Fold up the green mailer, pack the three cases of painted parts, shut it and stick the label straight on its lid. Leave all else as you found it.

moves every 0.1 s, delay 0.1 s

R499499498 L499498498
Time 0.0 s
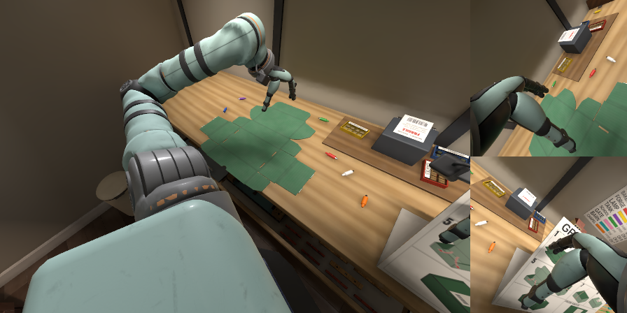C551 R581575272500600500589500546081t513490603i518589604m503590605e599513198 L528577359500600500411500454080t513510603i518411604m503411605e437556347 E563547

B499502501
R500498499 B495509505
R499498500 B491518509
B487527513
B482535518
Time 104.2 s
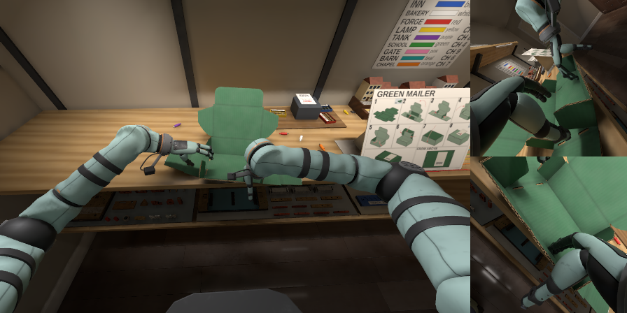C547 R517625329500596472490527596081t513490603i517583606m504590605e593577302 L477610347534591523408537486061t513498605i517424605m504424605e402592276 E497539

Ri500491501
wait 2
Ri499491502
R501508498i499490502
Ri499491502
Rm500518496
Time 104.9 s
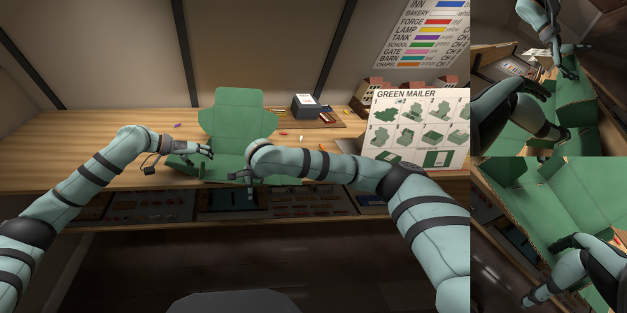C547 R517625329500596473490527596081t513490603i517583606m503590605e593577302 L477610347534591523408537486061t513498605i517424605m504424605e402592276 E497539

hold
Ri500491501
hold
Ri500492501
hold
Ri500492502
Rm501517496
hold
Ri500491501
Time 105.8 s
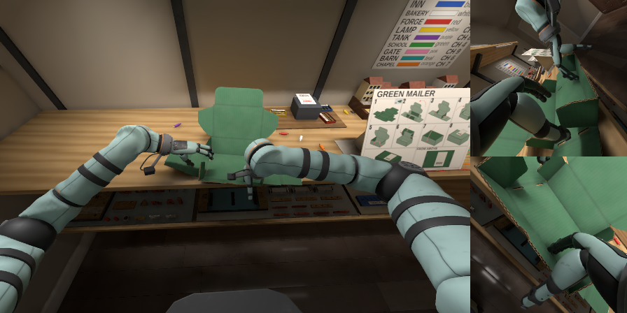C547 R517625329500596473490527596081t513490603i517583606m503590605e593577302 L477610347534591523408537486061t513498605i517424605m504424605e402592276 E497539

Ri500492501
hold
Ri500493501
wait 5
Ri501492501m501516495
hold
hold
Ri500491502
Ri500490502
hold
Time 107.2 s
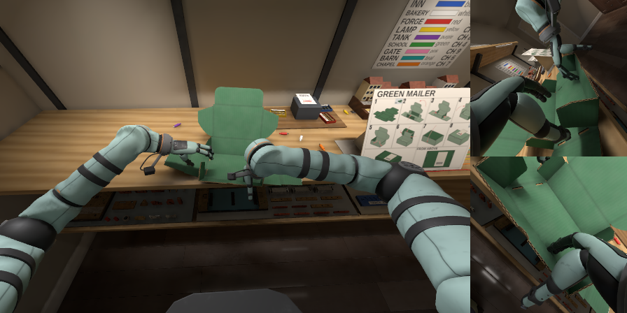C547 R517625329500596473491527596081t513490603i518582606m504590604e593577302 L477610347534591523408537486061t513498605i517424605m504424605e402592276 E497539

Ri500492501
Rm501516497
hold
Rm500516497
Ri499491502
hold
Ri499492501
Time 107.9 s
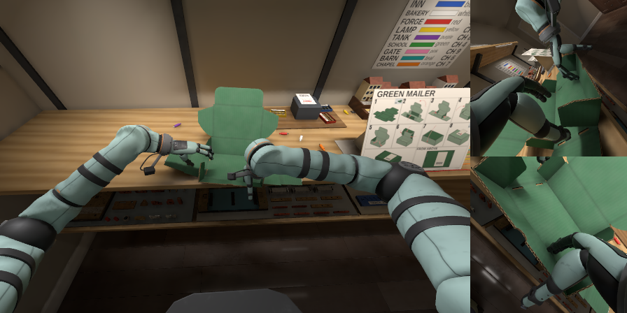C547 R517625329500596473491527596081t513490603i518582606m504590605e593577302 L477610347534591523408537486061t513498605i517424605m504424605e402592276 E497539

Ri500492501
Ri500493501
hold
hold
hold
Ri500493501
hold
hold
hold
hold
Rm501515497
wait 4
Ri500493501
hold
Ri500492501
hold
hold
Ri500492502
hold
hold
Ri500493501m501515497
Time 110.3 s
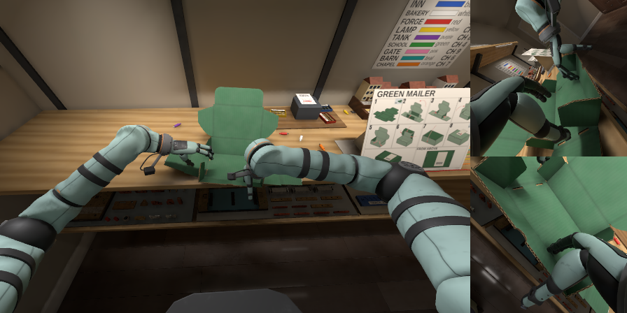C547 R517625329500596473490527596081t513490603i517582606m503590605e593577302 L477610347534591523408537486061t513498605i517424605m504424605e402592276 E497539

hold
Ri500494500
Ri500495501
hold
hold
hold
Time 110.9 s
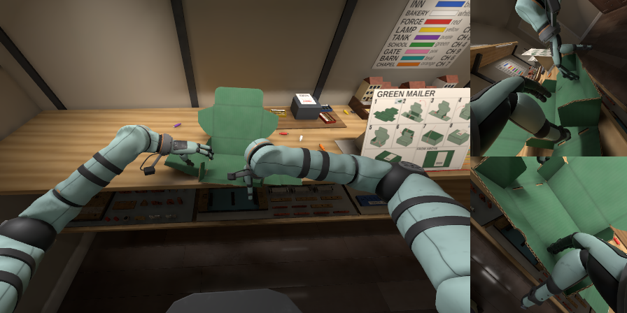C547 R517625329500596473490527596081t513490603i517582606m504590605e593577302 L477610347534591523408537486061t513498605i517424605m504424605e402592276 E497539

hold
Ri501495500
Ri501496500m501514497
hold
Ri500496501
hold
Ri500495501
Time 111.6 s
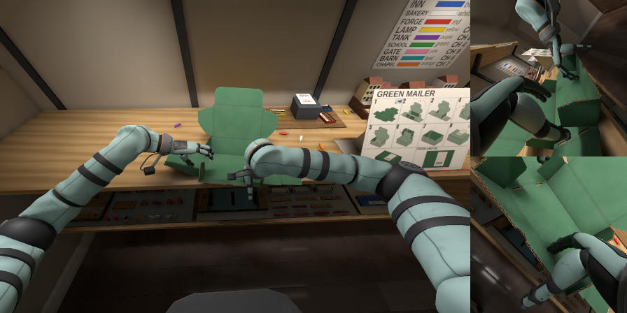C547 R517625329500596473490527596081t513490603i518582606m504590605e593577302 L477610347534591523408537486061t513498605i517424605m504424605e402592276 E497539

Ri500494501m500514497
hold
Ri500493501
hold
Ri499493502
Ri499492502m500514497
Ri500493501
Ri500494501
hold
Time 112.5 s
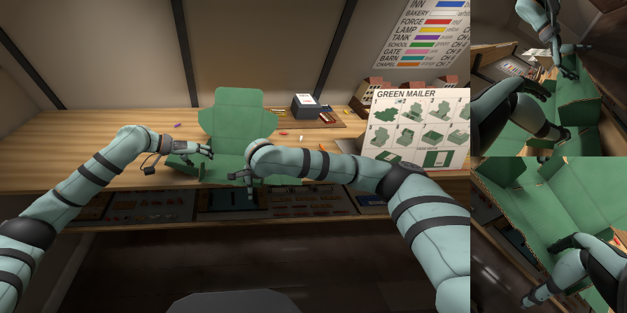C547 R517625329500596473490527596081t513490603i517581606m503590605e593577302 L477610347534591523408537486061t513498605i517424605m504424605e402592276 E497539

Ri500495501m501514497
Ri500495501m501513497
hold
Ri500496500
hold
Ri500497500
hold
Ri500496501
hold
Ri500495501
Ri500494501
Ri500493501
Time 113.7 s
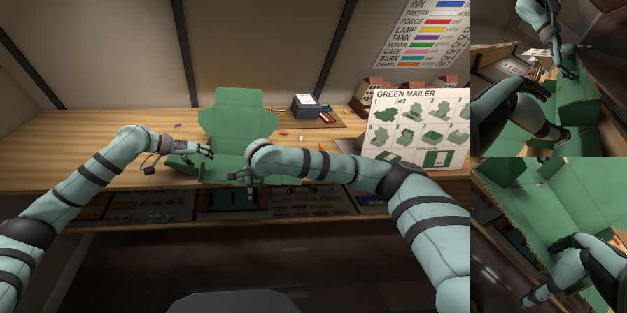C547 R517625329500596473490527596081t513490603i517582606m503590605e593577302 L477610347534591523408537486061t513498605i517424605m504424605e402592276 E497539

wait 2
Rm501512498
hold
Ri501493502
hold
R502506498 L495497496502500502500t500501500i500498500m500499500
R501500498i500493501 L481491486505501507500
R501493502 L470487478508502510500
R502485510i499495501m500509498 L467487474510502512500
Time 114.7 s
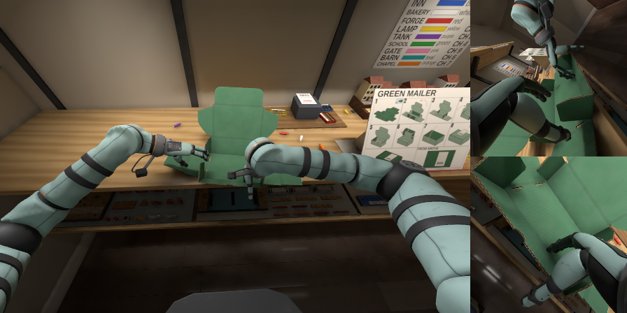C547 R517624329500596471490529595081t513490603i518579607m504597604e593576301 L471608342528592527406532489063t513498605i517423605m504423605e398590273 E497539

R502474514500500500500i500503499m499496500 L469490473512502514500
R501463511504502500500i500511498m499490502 L473496473514501514500
R501459508506501500500t499505501i500507498m499485502 L475503475515500515500
R500465508507497500500i500504499m500488501 L477508476517500516500
R499475510506492501500e500496500 L478510477518500516500e486502466
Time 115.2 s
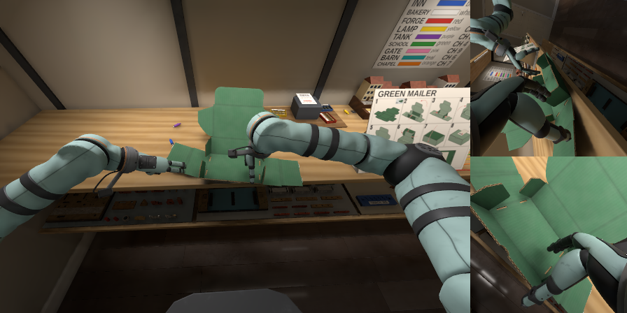C547 R518608335499597476491524597081t513492604i518584606m503590605e593566304 L454606329504586551400507495063t513499605i517422605m504423605e383583257 E497539

R499486511506486501500i500501500m500496500 L479512478518500516500e489505464
R499494512506481500500 L480515480518501516500t500501500m500499500e492507463
R498498513505478501500 L480518483518502516500e497512463
R497500514505477501500 L480521486518502515500
R498501514506477501500 L481525490518503515500
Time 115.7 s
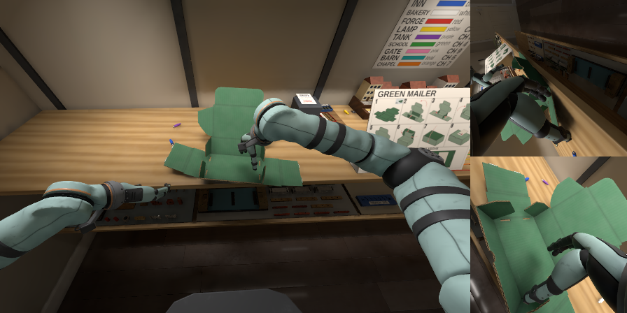C547 R516603343504599487460513590077t512495604i518584606m503584605e594568303 L442614320483561577402479495064t513499605i517422605m504422605e378586236 E497539

R498501513506476501500 L484523493515504513500
R498502513505476500500 L492513496508502507500
R498502514505476500500
R499501514505476501500 L500500499
R499501513505477501500
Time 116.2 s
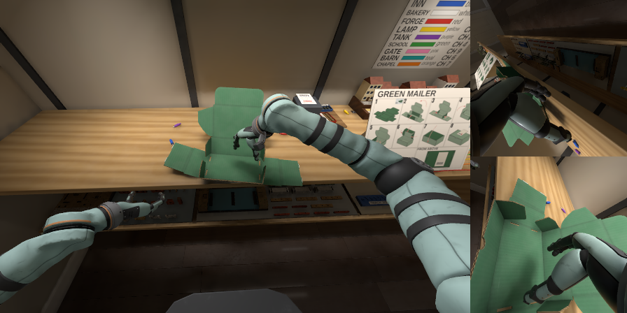C547 R515604352506600500421505561077t512495604i518584606m503584605e592575302 L436621318478544587406466493064t513499605i517422605m504422605e380591223 E497539

R498501513506477501500 L501499499500500501500
R498501513506476501500
R499502513505477501500
R499505512505479500500
R498511509504483500500
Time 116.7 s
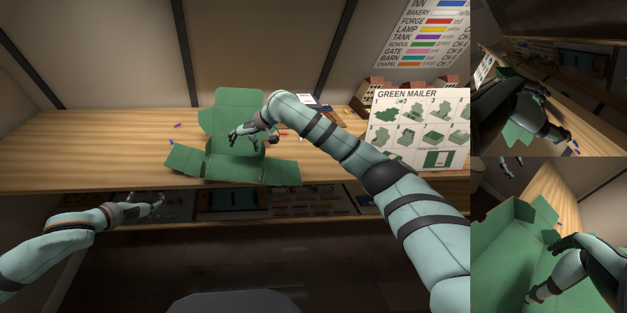C547 R513606360502600510403500526077t512495604i518584606m503584605e588577303 L436622318478544587406466493064t513499605i517422605m504422605e380592223 E497539

R498517506503488500500
R499524503502493500500
R500530501
R500532499501499500500
R500527498
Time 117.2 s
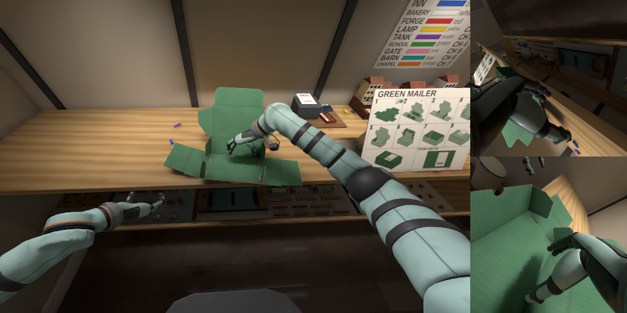C547 R512619363500599513400499509077t512495604i518584606m503584605e583582302 L436622318478544587406466494064t513499605i517422605m504422605e380591223 E497539

R501513499
hold
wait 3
L501498498
R501498498 L501497497
hold
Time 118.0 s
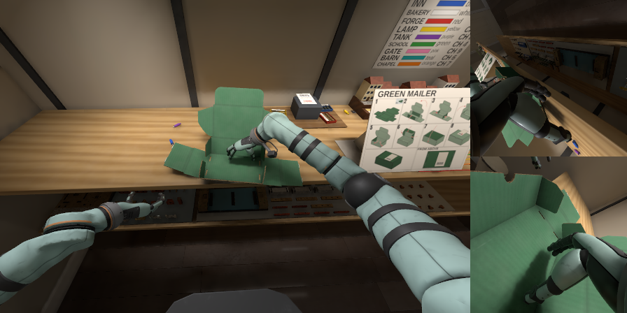C547 R512624363500599514400499509077t512495604i518584606m503584605e582586301 L436621317478544587406466494064t513499605i517422605m504422605e379591222 E497539

hold
hold
R502504499
R503510499500499500500
R502510499
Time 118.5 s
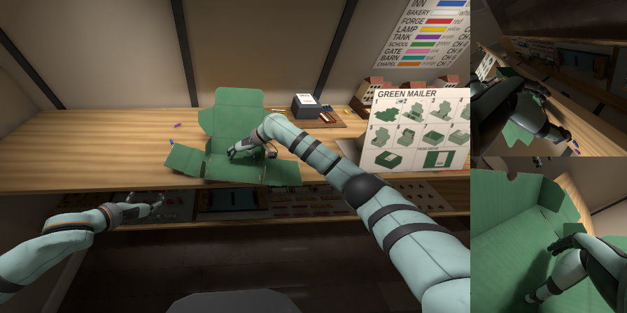C547 R512626362500599514400499509077t512495604i518584606m503584605e582587301 L436621317478544587406466494064t513499605i517422605m504422605e379591222 E497539

R502508499
R501507499
R501508498
R500508496500498500500
R499508493500496500500t502501501
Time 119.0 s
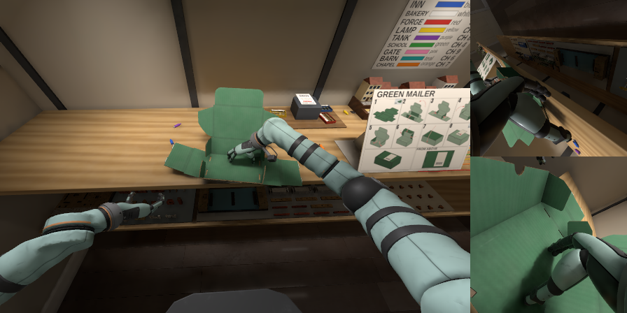C547 R512629363500599514400498508078t510494604i516584606m503584605e581589301 L436621318478544587406466493064t513499605i517422605m504422605e379591223 E497539

R497508490499494500500t504501501
R496507486499493499500i503499500m502501501
R496507484499493499500t507504502
R496507485499494499500t507505502i503498500
R497507488499495499500t507506502i503497500m503502501
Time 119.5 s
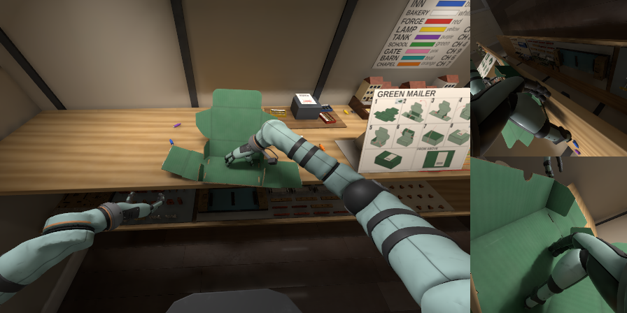C547 R510629357497599515400497497080t510491604i517586605m502583605e582590299 L436621318478544587406466493064t513499605i517422605m504422605e379591223 E497539

R498507490499496499500t505503502m503501501
R499507493499497498500t503508502i501494501m502498500
Rt503513503i500491502m502496500
Rt502514504i500490503
Rt502511503i501492502
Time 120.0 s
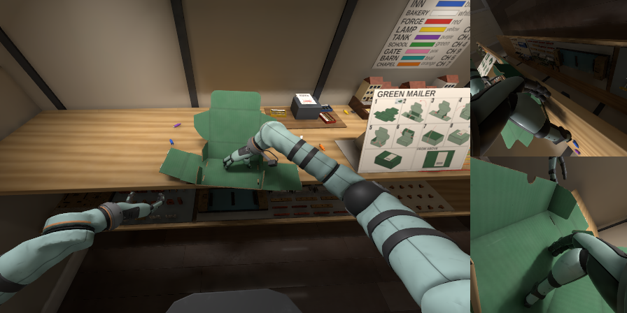C547 R509629354496599514400497493077t510494604i516584605m503583605e582591299 L436621318478544587406466493064t513499605i517422605m504422605e379591223 E497539

Rt503507502i502494502m500498501 L500499502
Rt503505502i502496501m500500501 L498499514500503500500
Rt503504501i502497501 L496499526501507500500
Rt503503501i502498501m500501501 L496499531501508500500
Rt503502501 L496498530501507500500e498488527
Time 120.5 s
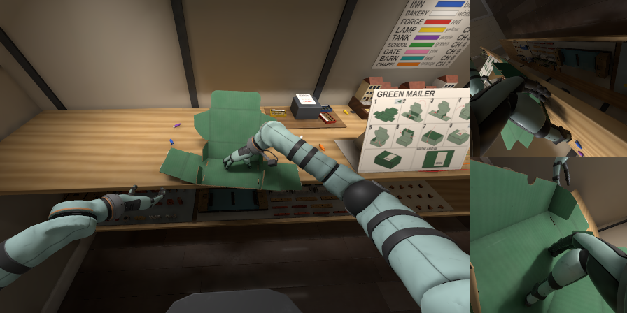C547 R509629355497599514400497493076t510494604i516584605m503582605e582590300 L435621326484543589406466499065t513500605i517422605m504422605e378588229 E497539

Rt503501500i502499500m500502500 L497497528501505500500
Rt503502501i502499500 L499498526501503500500
Ri502498500 L501498524501502500500
Ri502499500 L503496521t500501500i500499500m500499500
Rt503502501 L507484513500500498500
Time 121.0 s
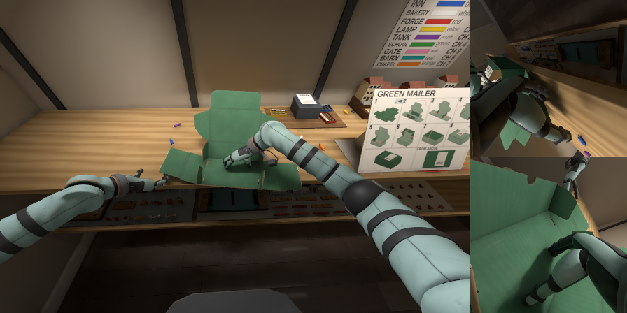C547 R509629354497599514400498493077t510493604i516584605m503581605e582590299 L435621341490542590406466506065t513500605i517422605m504422605e379584244 E497539

Rt503501501 L511473505498500496500t500502500i500498500m500498500
L513473501497500496500m500498500
Ri502499501 L514478500497499496500m499498500
L513482499497499495500m499498500
L513483499496499495500t500503500i500496500m499495500
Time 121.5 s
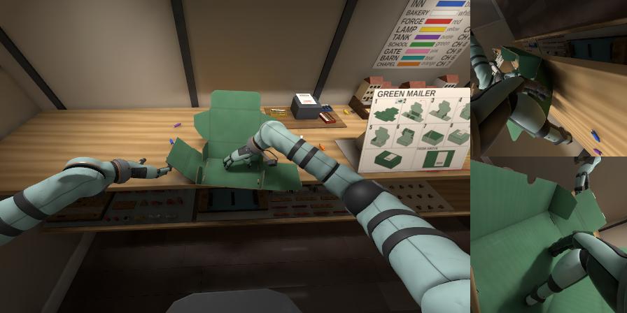C547 R509628354497599514400498493077t510493604i516584605m503582605e582590299 L441609342493546588404474506069t513502605i518420605m504420605e379580249 E497539

L517483499492499493500t500505500i500495500m499493500
Rt503500500i502500500 L522484499489499490500m499493500
L523485500488498488500
L523486500488498488500t500503499i500497499m500495499
L525491501488500488500
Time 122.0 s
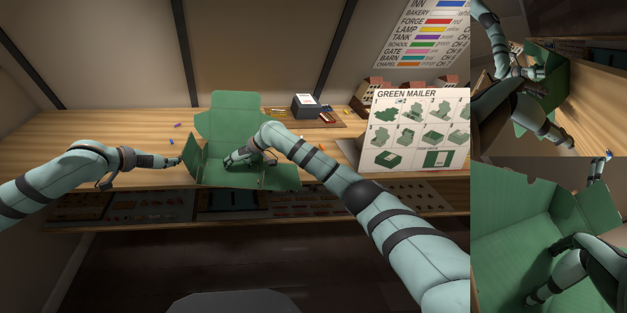C547 R509628354497599514400498493077t510493604i516584605m503582605e582590299 L452601342500563578400493506080t512507604i518415605m503412605e381578257 E497539

L527497502488501487500i500498500
L529499502487501487500
L527500503487500487500t500496501i500505501m500503501
L521502505487501490500m500506501
L515503506487503492500
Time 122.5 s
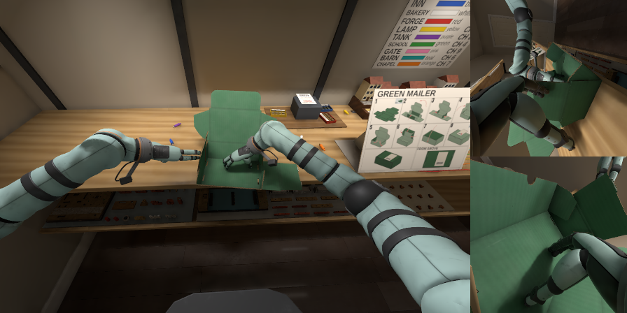C547 R509628354497599514400498493077t510493604i516584605m503582605e582590299 L465602342516577562401516506080t512507604i518416606m503412605e386580265 E497539

L513503507487503493500i500499500m500500499
L513504507487503494500t500493501i500502500m500501500
L513504507486504494500t501487502i500506501m500502501
L512504508486504494500t501483502i500509501m500505501
L509504513485504495500t501477499i500512500m500508500
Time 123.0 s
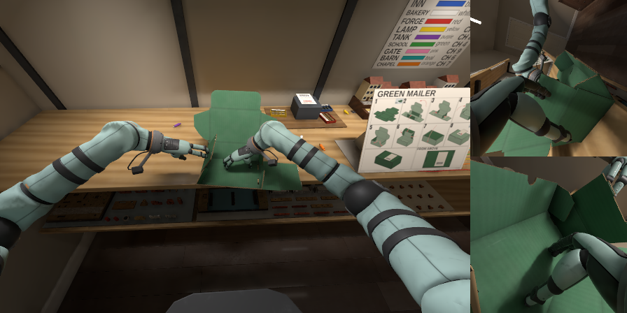C547 R509628354497599514400498493077t510493604i516584605m503582605e582590299 L473604346530587539405530507065t513497606i517424607m503416606e394582274 E497539

L506504516485504497500t501478498i500512500m500508500
L504502511490503498500t501483497i500510499m500507500
L502500504t499521499i500487499m500496500
R501508499 Lm500493500
L500500500m500491499
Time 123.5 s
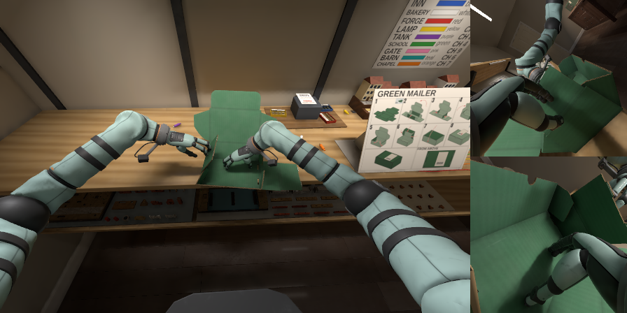C547 R509628354497599514400498493077t510493604i516584605m503582605e582590299 L475606350537590522407536506043t513484606i517432607m504424606e402582282 E497539

Li500489498m500497499
Li501492498
Li501493498m500501500
Li501494499
hold
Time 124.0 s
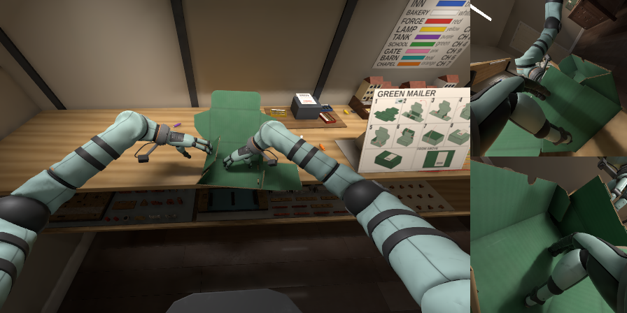C547 R509628354497599514400498493078t510493604i516584605m503582605e582590299 L475606350537590522407536506070t512502605i518419605m503419605e402582282 E497539

hold
hold
hold
L488494502499501506500
L476489505498502512500i500499500
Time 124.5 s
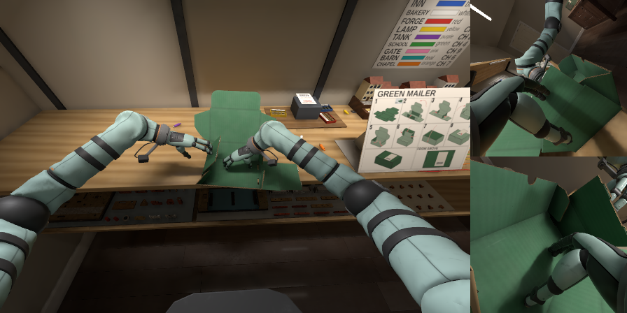C547 R509628354497599514400498493078t510493604i516584605m503582605e582590299 L472605350534592521406533506071t512502605i518416605m503419605e401580282 E497539

L471488506498501514500
L470490506498501514500i500501500
L470494505498501515500i500502500
L470497505498500515500i500503500
L470498504499500515500
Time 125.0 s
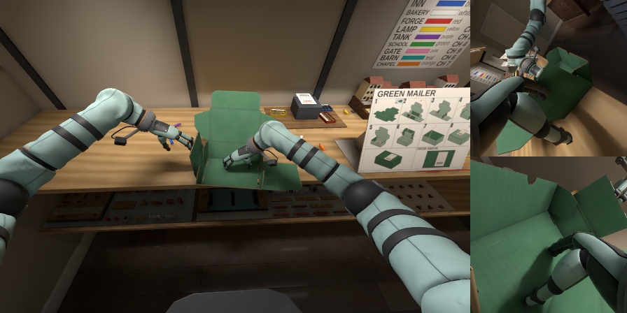C547 R509628354497599514400498493078t510493604i516584605m503582605e582590299 L455602353508598517401507507070t512502605i518419605m503420605e399568284 E497539

L472500504499500515500
L472502504499500516500
L474502504499500515500
L485500502499500509500
hold
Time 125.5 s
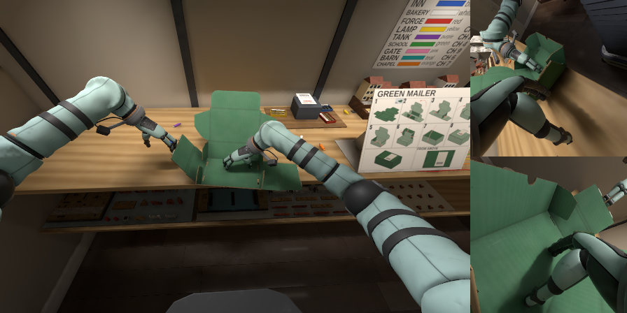C547 R509628354497599514400498493078t510493604i516584605m503582605e582590299 L441603354484598515402483507069t512502605i518420605m503419605e399562285 E497539

L500499500
hold
hold
hold
L501500501
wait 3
R504497504500508499500
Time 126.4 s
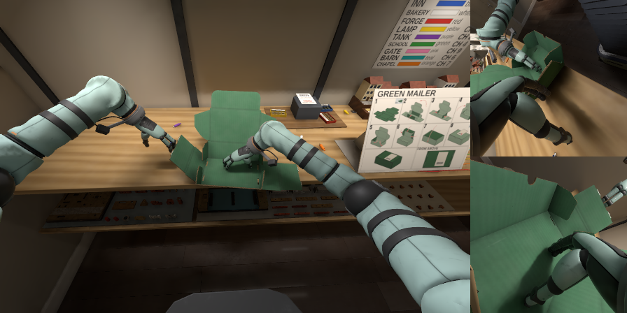C547 R509628354497599514400498493078t510493604i516584605m503582605e582590299 L440603355484598515402483507069t512502605i518420605m503420605e399562286 E497539

R506485507500514499500i502501500m500503500
R507467502500510500500t501497499i501504499m500506500
R508456495500504500500t500496499i500505499m500506500
R509456492499503501500
R511462492498505503500
